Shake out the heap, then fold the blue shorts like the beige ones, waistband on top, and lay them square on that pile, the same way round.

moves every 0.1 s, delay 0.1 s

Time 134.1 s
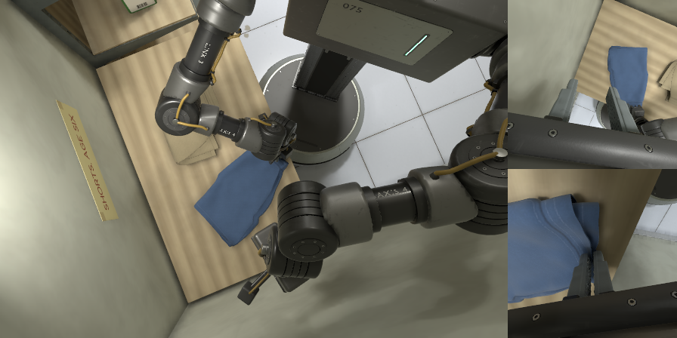C586 R519801283503596474570517569006e455715303 L508688219489597477447514584040e574615256

R500503500501500500490
hold
hold
hold
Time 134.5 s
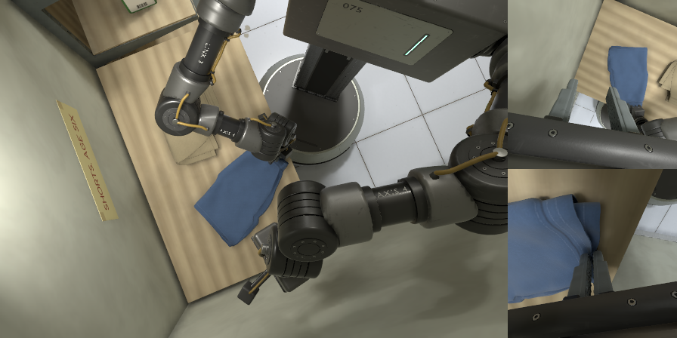C586 R519800283503596474570517569004e455715303 L508688219489597477447514584040e574615256

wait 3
R501504501
hold
hold
R501502500
R501500501
R502500501
R503500501
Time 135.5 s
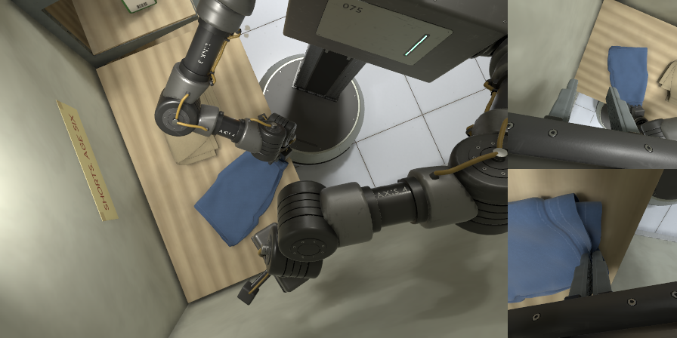C586 R519800283503597474570516569004e455715303 L508688219489597477447514584040e574615256

R505500501500501500500
R506500502
R508501502500502500500
R510501502500502500500
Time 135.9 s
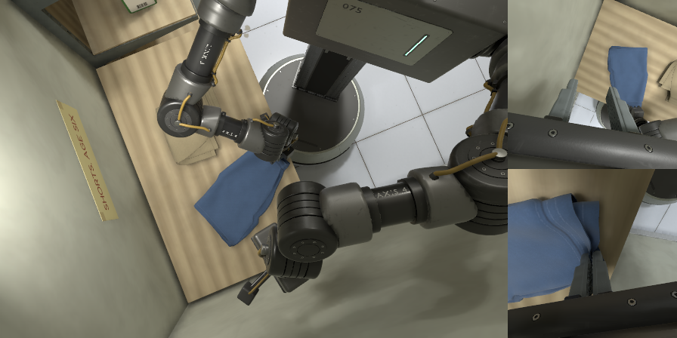C586 R521800283503597474571516568004e457716302 L508687219489597477447514584040e574615256

R511500502500502500500
R511500502500502500500
R512501503500502500500
R513501503500503500500
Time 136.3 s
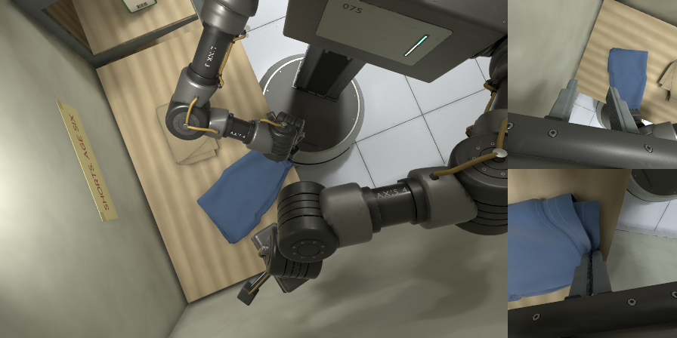C586 R525800284502597474573516566004e463718301 L508688219489597477447514584040e574615256

R513500503500503500500
R513500503500502500500e515503494
R512501502500502500500e515500492
R511501502500503500500e515498492
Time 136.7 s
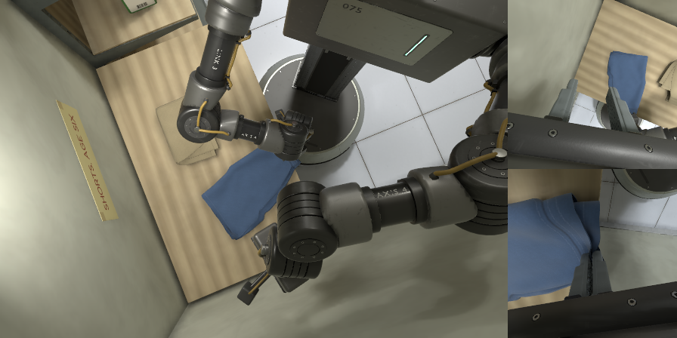C586 R531800286501597474576516564004e469719298 L508688219489597477447514584040e574615256

R511500502e514497492
R510500502500502500500e514497492
R508500502e512497492
R507500502500501500500e510496492
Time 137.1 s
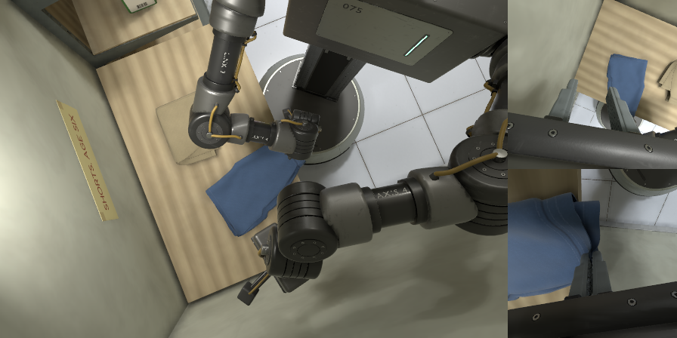C586 R535800286501597474578516561004e475718295 L508688219489597477447514584040e574615256

R504500501500501500500e508495493
R503500500e506495494
Re503497497
hold
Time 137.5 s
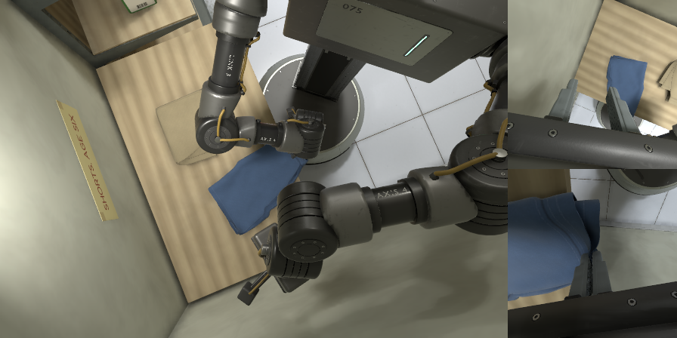C586 R537800287500597474578516560004e477716292 L508688219489597477447514584040e574615256

hold
R501499500500501500510
R501499500500501500505
R501500501500500500500
hold
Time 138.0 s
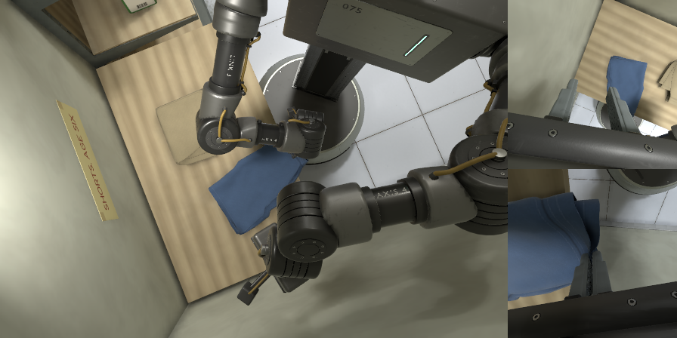C586 R537800287500597474579516560013e478716292 L508688219489597477447514584040e574615256

R500500500500500500506
R500499500
R501499501500500500516
R502498501e504495495
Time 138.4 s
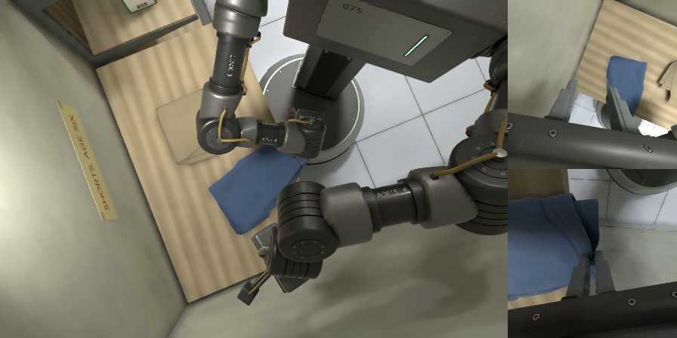C586 R537800287500597474578516560022e478716292 L508688219489597477447514584040e574615256

R503498501500500500504e506492492
R503497501e507492492
R504496502e508493493
R505494502e510492492
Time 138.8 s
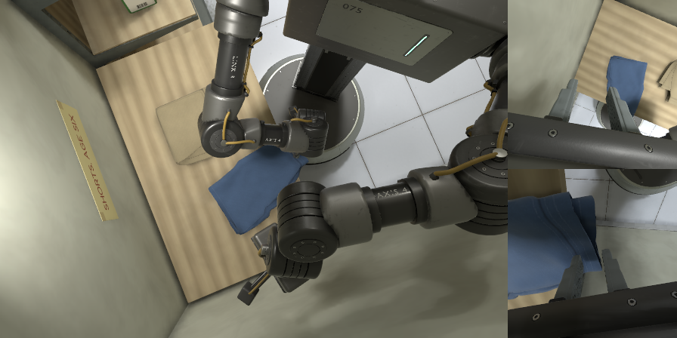C586 R538799287500597474578516560027e481713289 L508688219489597477447514584040e574615256

R506493503500500500503e511491491
R506492504e513491491
R507490503e514490491
R506490503e514489491
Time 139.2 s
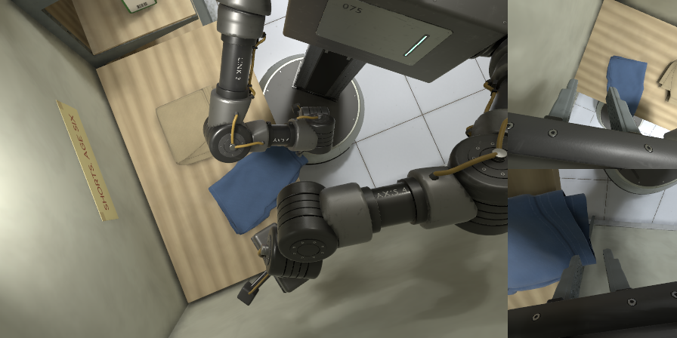C586 R541796289500597474578516560030e486709285 L508688219489597477447514584040e574615256

R505490503500500500504e512488491
R504490502e510488492
R502491501500500499500e506488493
R502492499500501498500e501487492
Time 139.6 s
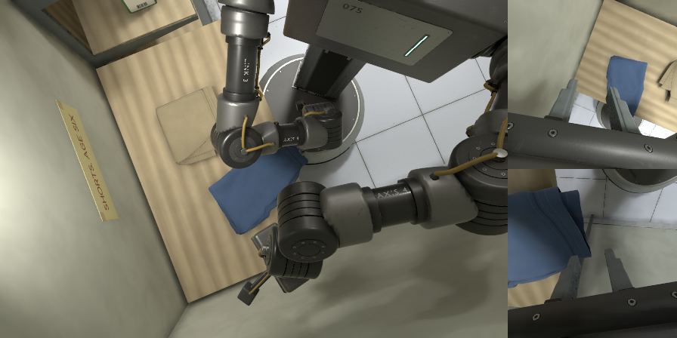C586 R543791290501596474578516560034e490704282 L508688219489597477447514584040e574615256

R502491498500502495500e492490496
R502490496499503493500e484493499
R502491496498504491500
R504491495498505489500
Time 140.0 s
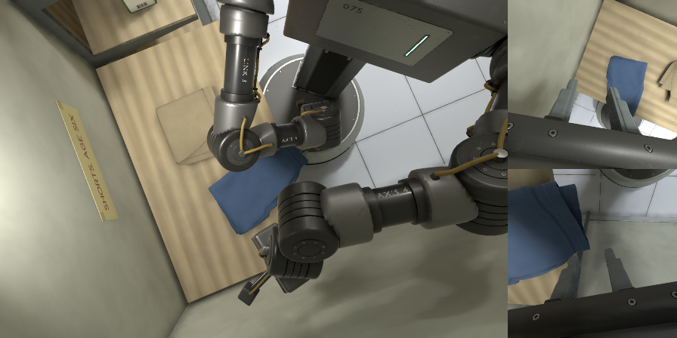C586 R543787288507596473582510557034e485701281 L508688219489597477447514584040e574615256

R505490495498505486500
R505489494498506485500
R504489493497507484503
R505489493497507483500
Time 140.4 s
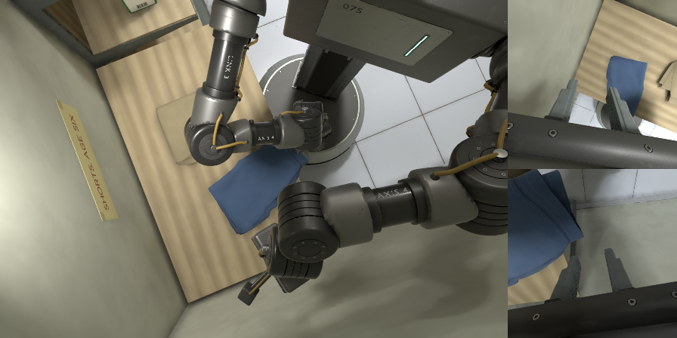C586 R546783286524592469587494549034e467704288 L508688219489597477447514584040e574615256

R505488492497507483500
R505488492497507483500e460516536
R505488491496507482500e464517539
R505489491496507482500
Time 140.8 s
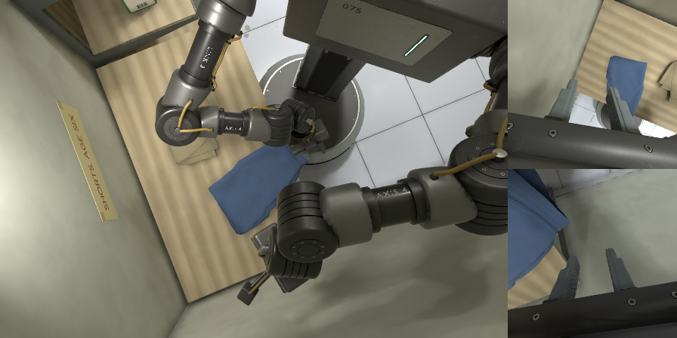C586 R548778283542583462588474540037e451710302 L508688219489597477447514584040e574615256

R504489492497507483500
R504490492497506484500
R504491493497506485500
R503492494497506486500
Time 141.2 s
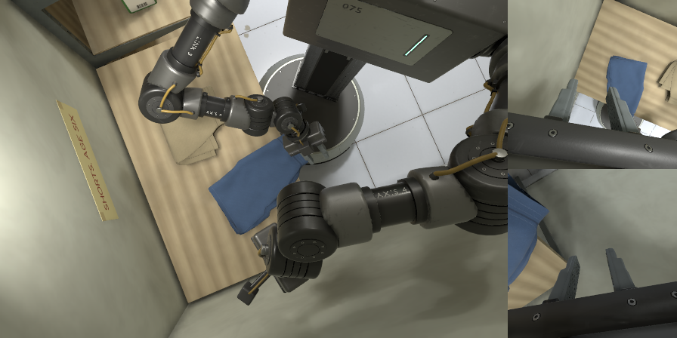C586 R549774279556569454583455533037e444717315 L508688219489597477447514584040e574615256

R503493495497505488503
R503495496498504490500
R502496496498503492500
R501497497498502494500
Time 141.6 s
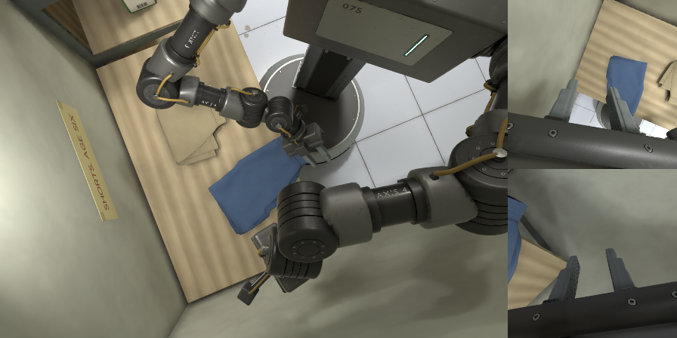C586 R551771277563558448577443529040e442721323 L508688219489597477447514584040e574615256

R500498499
R500499500500501499500
hold
R501500500
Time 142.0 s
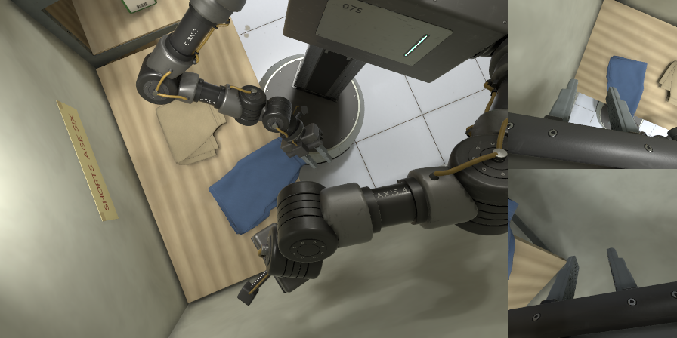C586 R551771276564555446575440528040e442722324 L508688219489597477447514584040e574615256

hold
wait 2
R502499500500500499500
R506497500501500497500
R511493500501501494500
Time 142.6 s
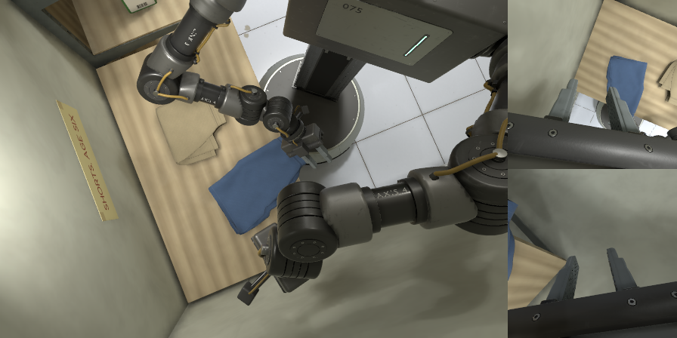C586 R551770276565554446574439528040e443722324 L508688219489597477447514584040e574615256

R516489500502502491500e507510506
R521485500503502488500e510515510
R523481499504502486500e513518513
R525477498504503483500e516521517
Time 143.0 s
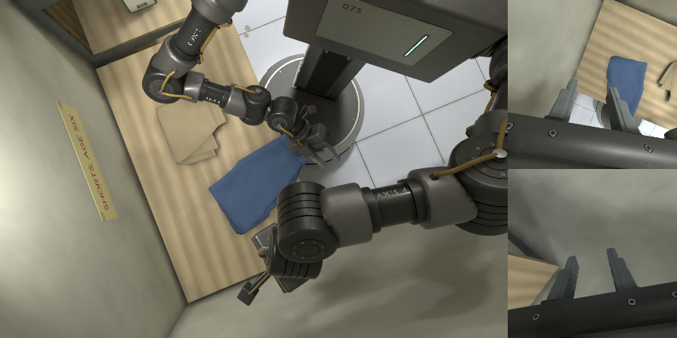C586 R559765276571546446565428523040e447728328 L508688219489597477447514584040e574615256

R524474496505505481500e519523520
R522471495506506479500e522525524
R518469493507506477500e524525529
R513468491507507475500e526525533
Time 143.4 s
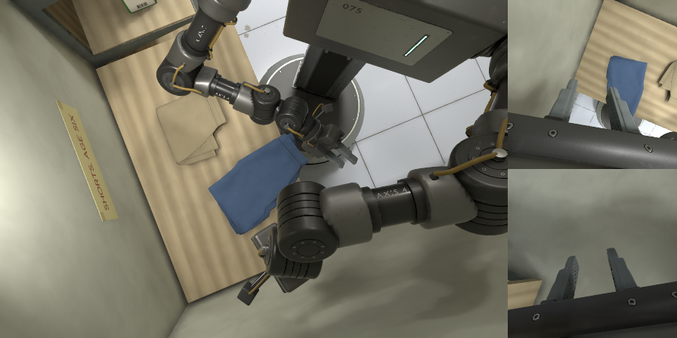C586 R569753274578529444542410512040e456738338 L508688219489597477447514584040e574615256

R504469488507509474500e528524536
R496472487508510474500e530523541
R487476487509511474500e532520544
R477482487509512474500e533516548
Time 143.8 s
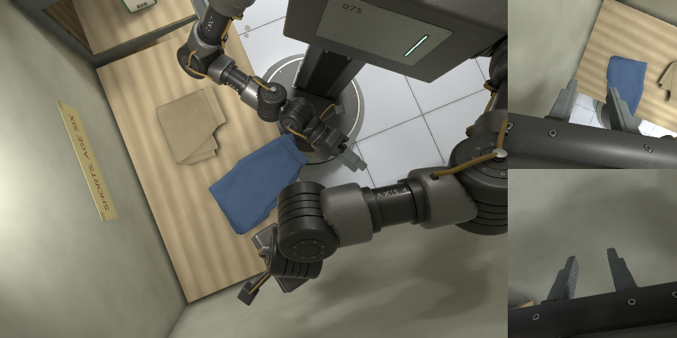C586 R570740269577506436506400497040e468748355 L508688219489597477447514584040e574615256

R468488489509513475500e534512551
R459496492509515475500e535508553
R452504497509515476500e535504554
R448512504509515479500e534499553
